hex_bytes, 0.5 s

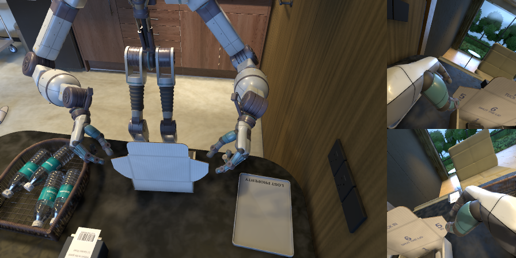R -317 727 613, 74 56 -38, -46 0 -89, 11, tips 21 36 153, 23 80 155, 8 54 93. L 77 728 589, -78 56 -29, -36 -1 93, 31, tips 21 -22 153, 22 -94 155, 9 -54 93. Base. Camera 910, 0 70 72, 100 0 0

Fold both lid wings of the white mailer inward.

7FA7F69C97717F385FE888008008008008008008008008007F58049B28848047A5E6980274980480D89B801800800800800800800
